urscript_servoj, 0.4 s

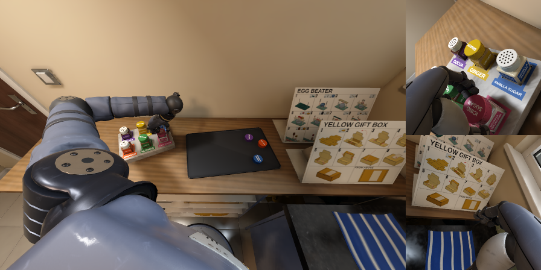R joints 58 105 -33 132 -86 73 -146, 380 -381 369, 0 0 -100, 100 0 0, 96, tips 15 -12 123, 21 106 124, 4 106 125, -13 107 122, -28 104 102. L joints 51 74 -69 109 57 -110 151, 383 482 100, 0 0 -100, 46 -89 0, 51, tips 15 -14 125, 24 -79 125, 6 -80 126, -10 -40 66, -22 -39 60. Torso joints 838. Base. Head 34 50. Camera 116 42 635, 53 35 -77, 55 -83 0
servoj([1.0156, 1.8332, -0.5688, 2.2983, -1.5078, 1.2708, -2.5437]) # right
rq_move(0) # right
set_thumb([0.015, -0.012, 0.123]) # right
set_index([0.021, 0.106, 0.124]) # right
set_middle([0.004, 0.106, 0.125]) # right
set_ring([-0.013, 0.107, 0.122]) # right
set_little([-0.028, 0.104, 0.102]) # right
servoj([0.8925, 1.2973, -1.2075, 1.9072, 0.9989, -1.9246, 2.6347]) # left
rq_move(120) # left
set_thumb([0.015, -0.014, 0.125]) # left
set_index([0.024, -0.079, 0.125]) # left
set_middle([0.006, -0.080, 0.126]) # left
set_ring([-0.010, -0.040, 0.066]) # left
set_little([-0.022, -0.039, 0.060]) # left
set_torso([0.838])
set_base([0.000, 0.000, 0.0000])
set_head([0.5849, 0.8793])

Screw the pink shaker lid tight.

servoj([1.0142, 1.8306, -0.5674, 2.2967, -1.5087, 1.2725, -2.5436]) # right
servoj([0.8906, 1.2966, -1.2067, 1.9038, 1.0012, -1.9239, 2.6329]) # left
set_ring([-0.010, -0.040, 0.065]) # left
set_head([0.5839, 0.8793])
